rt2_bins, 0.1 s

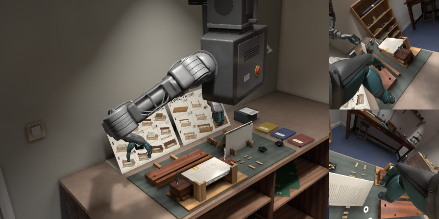R 201 -240 223, 4 -2 -100, -79 61 -4, 19, tips 15 30 124, 24 64 125, 6 64 125, -10 40 66. L 361 246 200, 0 0 -100, 58 81 0, 86, tips 15 4 124, 24 -97 125, 6 -97 125, -10 -40 66. Base. Camera -661 1316 1059, 57 -72 -39, -80 -60 -6

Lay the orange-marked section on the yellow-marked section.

0 116 110 125 124 124 142 203 128 128 128 128 128 128 128 128 128 128 128 128 128 128 128 128 128 128 26 128 128 128 128 128 128 128 128 128 128 128 128 128 128 128
